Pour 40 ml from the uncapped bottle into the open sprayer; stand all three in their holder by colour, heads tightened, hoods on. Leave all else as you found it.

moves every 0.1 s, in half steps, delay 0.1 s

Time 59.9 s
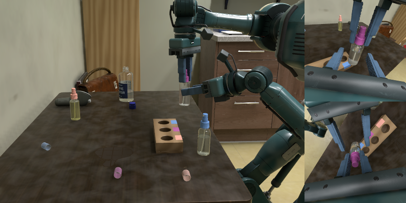C517 R524553482503600495443498418023e539507557 L528557478423528558561503580058e624587418

R500502502502406500500 L515476490
R500500502500402500500e499502492 L506484497
R500500502500400500500
R500498502500400500500
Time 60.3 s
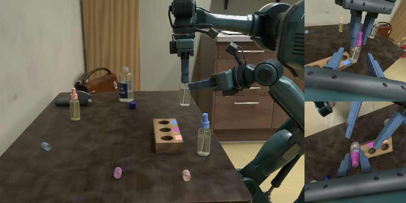C517 R524553482506600498503498400023e538508555 L532552476423528558561503579058e624585415

R500502500502398500500
R498500500502400500500e503494490
R500500500502404500500 Le496504501
R498498502500416500500
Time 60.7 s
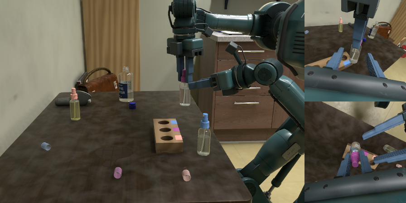C517 R524553482506600502568498427023e538508553 L532552476423528558561503579058e624585415

R500498502500436500500
R500502502500456500500 L500502500
R500500500500478500500
hold
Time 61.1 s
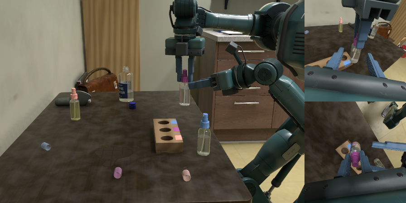C517 R524553482504600504595498468023e538508552 L532552476423528558561503579058e624585415

hold
hold
hold
hold
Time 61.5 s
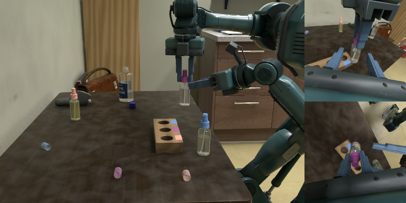C517 R524553482504600504595498469023e538508552 L532552476423528558561503579058e624585415

B500501500
B502504500
B506510500
B510517500
